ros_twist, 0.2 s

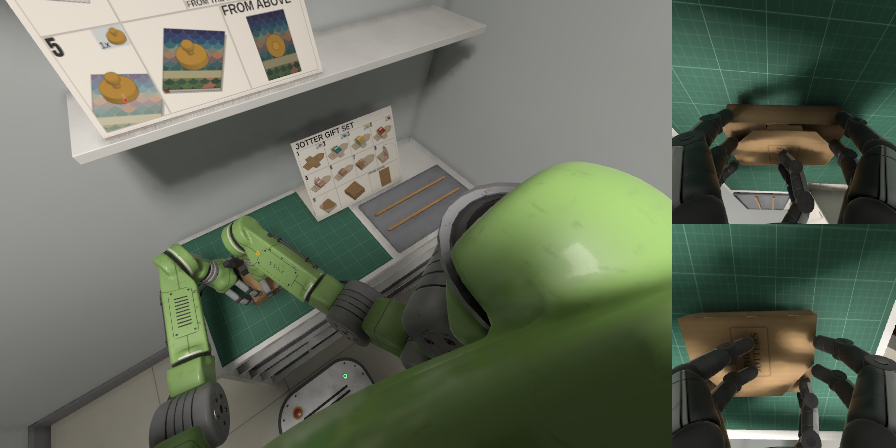R 469 -32 897, 0 0 -100, -100 -6 0, 62, tips 18 -39 140, 18 39 140, -18 39 140, -18 -39 140. L 505 30 891, 2 -37 -93, 100 5 0, 113, tips 19 64 146, 18 -64 146, -18 -64 146, -18 64 146. Base. Camera 93 -39 1650, 47 -31 -82, -55 -84 0

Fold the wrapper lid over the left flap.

right_twist: {linear: {x: -0.002, y: 0.000, z: -0.001}, angular: {x: 0.00, y: 0.00, z: 0.00}}
right_gripper: {position: 0.062}
right_thumb: {thumb_x: 0.000, thumb_y: 0.000, thumb_z: 0.000}
right_index: {index_x: 0.000, index_y: 0.000, index_z: 0.000}
right_middle: {middle_x: 0.000, middle_y: 0.000, middle_z: 0.000}
right_ring: {ring_x: 0.000, ring_y: 0.000, ring_z: 0.000}
left_twist: {linear: {x: -0.001, y: -0.006, z: -0.003}, angular: {x: 0.00, y: 0.00, z: 0.00}}
left_gripper: {position: 0.112}
left_thumb: {thumb_x: 0.000, thumb_y: 0.000, thumb_z: 0.000}
left_index: {index_x: 0.000, index_y: 0.000, index_z: 0.000}
left_middle: {middle_x: 0.000, middle_y: 0.000, middle_z: 0.000}
left_ring: {ring_x: 0.000, ring_y: 0.000, ring_z: 0.000}
cmd_vel: {linear: {x: 0.000, y: 0.000}, angular: {z: 0.00}}
